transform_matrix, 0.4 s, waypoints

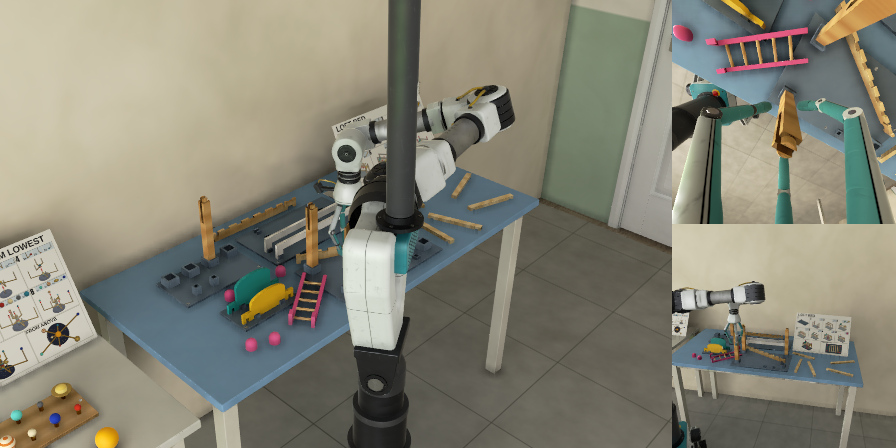R 188 -486 153, -1 2 -100, -49 -87 -1, 46, tips 0 -28 199, 26 15 199, -25 15 200. Base. Camera -216 1224 1296, 21 -83 -52, -97 -25 0
matrix: 0.870 -0.493 -0.014 0.188 -0.492 -0.870 0.023 -0.486 -0.024 -0.013 -1.000 0.153; gripper: 0.046; thumb: 0.000 -0.028 0.199; index: 0.026 0.015 0.199; middle: -0.025 0.015 0.200
base: 0.000 0.000 0.000

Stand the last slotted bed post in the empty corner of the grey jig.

matrix: 0.870 -0.492 -0.017 0.192 -0.491 -0.871 0.025 -0.486 -0.027 -0.013 -1.000 0.243; gripper: 0.045; index: 0.024 0.014 0.199; middle: -0.024 0.015 0.200
